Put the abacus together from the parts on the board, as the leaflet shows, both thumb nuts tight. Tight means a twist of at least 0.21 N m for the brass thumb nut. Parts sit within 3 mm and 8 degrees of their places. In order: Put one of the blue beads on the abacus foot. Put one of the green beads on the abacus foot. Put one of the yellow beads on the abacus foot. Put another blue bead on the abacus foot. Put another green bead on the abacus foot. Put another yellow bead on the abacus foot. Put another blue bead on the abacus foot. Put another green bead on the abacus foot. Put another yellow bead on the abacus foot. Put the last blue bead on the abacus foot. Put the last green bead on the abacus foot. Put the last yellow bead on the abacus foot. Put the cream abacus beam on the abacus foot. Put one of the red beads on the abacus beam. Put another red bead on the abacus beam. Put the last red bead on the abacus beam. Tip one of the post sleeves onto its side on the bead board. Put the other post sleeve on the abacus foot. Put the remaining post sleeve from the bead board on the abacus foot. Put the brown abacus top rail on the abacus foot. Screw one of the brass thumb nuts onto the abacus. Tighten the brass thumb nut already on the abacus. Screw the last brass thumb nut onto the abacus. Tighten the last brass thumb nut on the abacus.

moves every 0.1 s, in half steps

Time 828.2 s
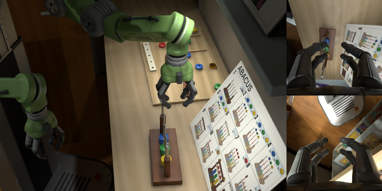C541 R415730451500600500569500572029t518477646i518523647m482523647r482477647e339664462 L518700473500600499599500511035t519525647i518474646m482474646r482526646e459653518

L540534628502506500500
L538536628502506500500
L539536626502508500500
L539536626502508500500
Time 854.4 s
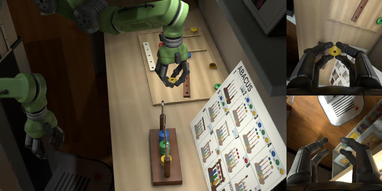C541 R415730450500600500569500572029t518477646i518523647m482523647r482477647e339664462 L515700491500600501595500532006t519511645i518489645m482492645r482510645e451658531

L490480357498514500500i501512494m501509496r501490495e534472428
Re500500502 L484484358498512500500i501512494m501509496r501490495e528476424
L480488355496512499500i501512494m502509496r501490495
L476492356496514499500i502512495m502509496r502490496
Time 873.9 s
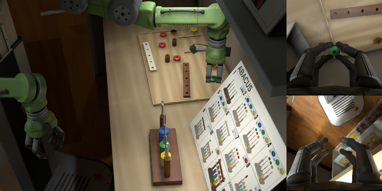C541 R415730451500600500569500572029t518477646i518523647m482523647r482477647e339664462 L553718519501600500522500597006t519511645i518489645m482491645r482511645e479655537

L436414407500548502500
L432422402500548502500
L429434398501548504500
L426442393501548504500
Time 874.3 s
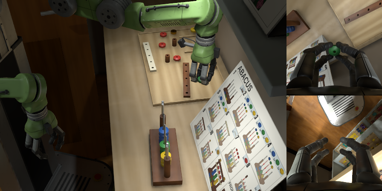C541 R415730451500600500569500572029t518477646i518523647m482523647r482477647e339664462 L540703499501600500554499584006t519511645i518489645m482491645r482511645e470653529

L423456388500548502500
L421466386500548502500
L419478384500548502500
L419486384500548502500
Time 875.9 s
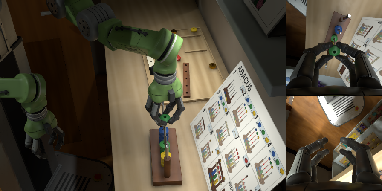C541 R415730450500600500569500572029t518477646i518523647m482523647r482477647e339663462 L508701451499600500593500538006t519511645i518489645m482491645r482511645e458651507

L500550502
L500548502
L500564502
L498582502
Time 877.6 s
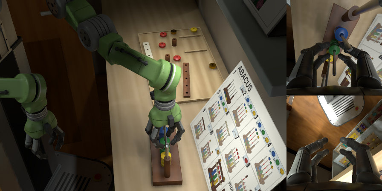C541 R415730450500600500569500572029t518477646i518523647m482523647r482477647e339663462 L508722451500600500593500538025t518521646i518480647m482480647r482520647e456660509

L499398504i500499500m500499500r500501500
L502380512500498500500t500499500m500501500
L510394550500486500500
L519430596500472502500r500499500
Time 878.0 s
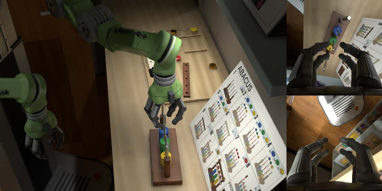C541 R415730450500600500569500572029t518477646i518523647m482523647r482477647e339663462 L509700454501600499591499541026t518521647i518479647m482479647r482521647e456652511

L526470628498464502500
L531494639498462500500
L532508643498460500500e480524574
L532512643498460498500e481524568
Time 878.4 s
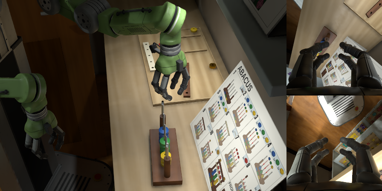C541 R415730451500600500569500572029t518477646i518523647m482523647r482477647e339664462 L515697481502600496577500563026t518521647i518479647m482479647r482520647e452655526

L530518642500460498500e480524562
Re500500498 L530520640500460498500e483522556
L530522640500460498500
L530522640498460498500
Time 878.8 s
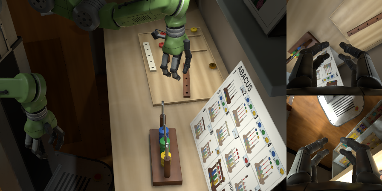C541 R415730451500600500569500572029t518477646i518523647m482523647r482477647e339664462 L521701510505600496557501582026t518521647i518479647m482479647r482520647e449660538

L528524640498462498500
L528522640501462496500
L529522638503460496500
L531520637501460496500
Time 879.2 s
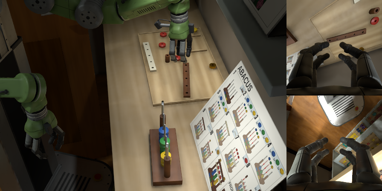C541 R415730451500600500569500572029t518477646i518523647m482523647r482477647e339664462 L527706538508600496532501595026t518521647i518479647m482479647r482520647e448662546

L531522639501460494500
L531522639501462494500
L529520638503462494500
L529520638503460496500
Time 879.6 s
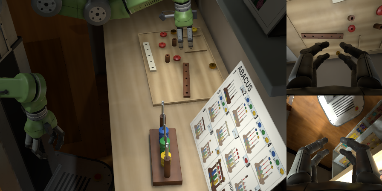C541 R415730451500600500569500572029t518477646i518523647m482523647r482477647e339664462 L534710567511599498505501600026t518521647i518479647m482479647r482520647e452664554

L529520638503460494500
L531520637503460494500
Re500498500 L531520637503460494500e542498553
L531520637503462494500
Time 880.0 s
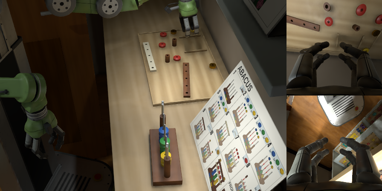C541 R415730451500600500569500572029t518477646i518523647m482523647r482477647e339664462 L540715595514599502477501597026t518521647i518479647m482479647r482520647e461663565

L531520639505462495500
L529520636505460495500
L529518636505460495500
L528522628505464495500
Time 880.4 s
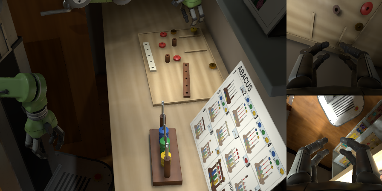C541 R415730451500600500569500572029t518477646i518523647m482523647r482477647e339664462 L546719624514599507451501587026t518521647i518479647m482479647r482520647e471656579

L521534597505474495500
L511546556505484497500
L504534523
hold
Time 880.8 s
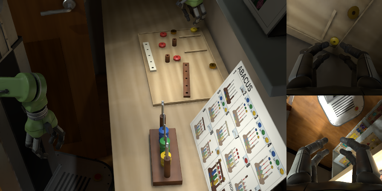C541 R415730451500600500569500572029t518477646i518523647m482523647r482477647e339664462 L550727638514598510440500580026t518521647i518479647m482479647r482520647e478650588

hold
L498498498
hold
L498500500
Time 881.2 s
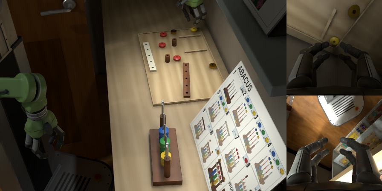C541 R415730451500600500569500572029t518477646i518523647m482523647r482477647e339664462 L550727638515598511440500580026t518521647i518479647m482479647r482520647e478650588

R498510500e500510498 L498508500e500512500
R498524500e500524498 L498522498e500526500
R498530498e500532498 L498530498e500532500
R498524498e500526498 L498522498e500526500
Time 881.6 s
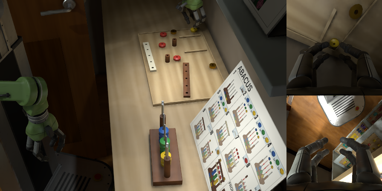C541 R415734451500600500569500572029t518477646i518523647m482523647r482477647e339668462 L550732638515598511440500580026t518521647i518479647m482479647r482520647e478654588

hold
hold
hold
hold
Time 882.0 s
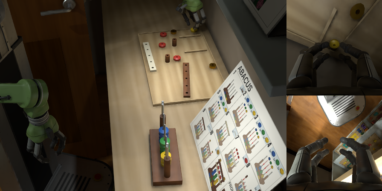C541 R415735451500600500569500572029t518477646i518523647m482523647r482477647e339669462 L550733638515598511440500580026t518521647i518479647m482479647r482520647e478656588

hold
L498498500500494500500t500503500i500497500m500496500r500504500
L498496500500490498500t500505500i500495500m500495500r500506500
L498496498500490498500r500505500
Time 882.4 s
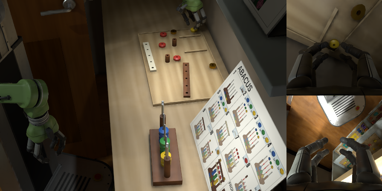C541 R415736451500600500569500572029t518477646i518523647m482523647r482477647e339669462 L550733639515598512437500577033t518525647i518476647m482476647r482524647e478656588

L496498497500490500500
hold
L498498498
hold
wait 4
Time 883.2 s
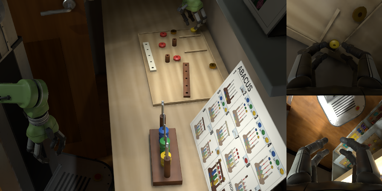C541 R415736451500600500569500572029t518477646i518523647m482523647r482477647e339669462 L550733638514598512434500575036t518526647i518474647m482475647r482526647e478656588

L496496497
hold
hold
hold
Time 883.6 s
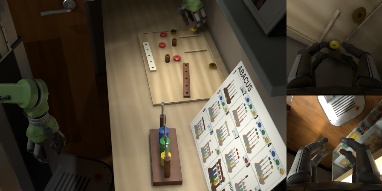C541 R415736451500600500569500572029t518477646i518523647m482523647r482477647e339669462 L549733638514598512434500575036t518526647i518474647m482475647r482526647e478656587

L498512498t500497500i500503500m500503500r500496500
L498528498t500491500i500509500m500509500r500491500
L498534498t500488500i500513500m500513500r500487500
L500530500t500498499i500504499m500504499r500496499
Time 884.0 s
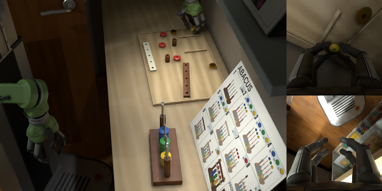C541 R415736451500600500569500572029t518477646i518523647m482523647r482477647e339669462 L549738638514598512434500575017t518516647i518483647m482484647r482516647e479656588

L498518500t500494498i500510497m500510497r500490497
Lt500496500i500504500m500503500r500497500
Lt500496500i500506499m500506499r500494499
Lt500493498i500510496m500510496r500490496
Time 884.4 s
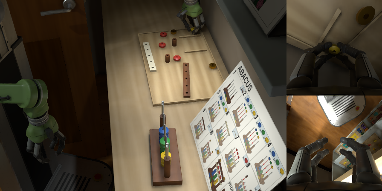C541 R415736451500600500569500572029t518477646i518523647m482523647r482477647e339669462 L549739638514598512434500575011t518514646i518487646m482488646r482512646e479656589

L498502498t500490495i500515493m500515493r500485493
L499498496i500513494m500512495r500488495
L496476485500504500500t500493497r500488495
L491452468500512500500
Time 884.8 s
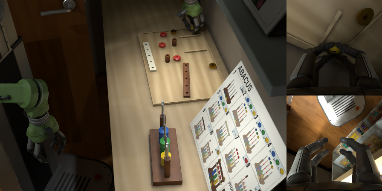C541 R415736451500600500569500572029t518477646i518523647m482523647r482477647e339669462 L549737637515598512436500576003t519510644i518491644m482492645r482510645e478657587

L483444430500524500500t500496498i500508497m500508496r500490495
L475452393500534500500t499495498i500509496m500509495r500489494
L469460374500540500500
L470462372500540500500
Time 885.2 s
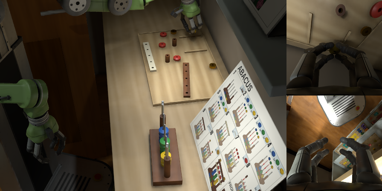C541 R415736451500600500569500572029t518477646i518523647m482523647r482477647e339669462 L545727615518598509456500590003t519511644i518492644m482492644r482510645e467667574

L470464370500540502500
L472466370498542502500e452522444
L472464370498542502500e458518449
L472464370498542502500
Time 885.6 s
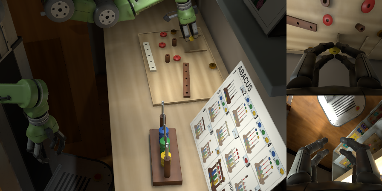C541 R415735451500600500569500572029t518477646i518523647m482523647r482477647e339669462 L539720588520598504483499599003t519511644i518492643m482492644r482510645e456672562

L472464370498542502500
L470464370498542502500
L470464370498542502500
L472464370500542502500
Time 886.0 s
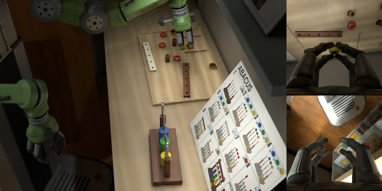C541 R415736451500600500569500572029t518477646i518523647m482523647r482477647e339669462 L533713561520598498512499599003t519511644i518492643m482492644r482510645e448672553

L472464370500542502500
L472464370498542502500
L472464370498542502500
L472464370498542502500
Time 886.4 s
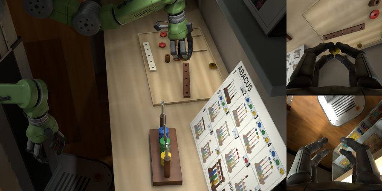C541 R415736451500600500569500572029t518477646i518523647m482523647r482477647e339669462 L528706535518598493541499591003t519511644i518492643m482492644r482510645e444670547

L472466370498542502500
L472468370498542502500
L472472368498542502500
L472476368498542502500e516486460
